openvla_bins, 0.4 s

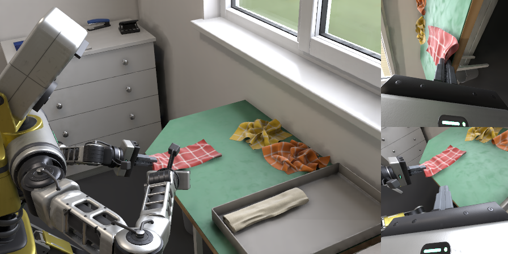R -48 143 1290, 10 3 99, 100 0 -10, 0. L -127 115 1505, 84 14 53, -35 88 32, 4. Base. Camera 875, -5 -86 -50

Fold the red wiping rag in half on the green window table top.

128 128 128 128 128 128 1 134 109 116 114 109 174 13 128 128 128
